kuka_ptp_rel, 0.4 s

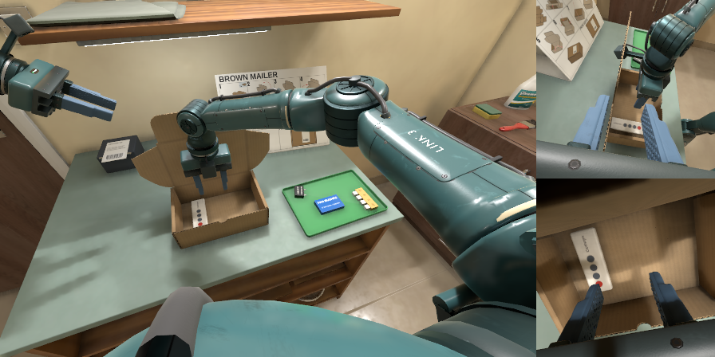R joints 89 6 -105 62 96 -75 56, 545 -11 118, 2 1 -100, -1 -100 -1, 52. L joints 92 35 -81 51 138 -82 -74, 607 155 342, 0 -82 -57, -100 0 0, 37. Torso joints 452. Base. Head -18 45. Camera 107 -25 563, 67 -22 -71, -31 -95 0

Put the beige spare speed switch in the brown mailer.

R: PTP_REL {A1 2.17, A2 19.27, A3 -1.39, A4 14.15, A5 -1.40, A6 1.21, A7 -5.29}
L: PTP_REL {A1 -0.15, A2 0.08, A3 0.02, A4 -0.02, A5 0.01, A6 0.01, A7 -0.18}
SET_torso({t1 1.2})
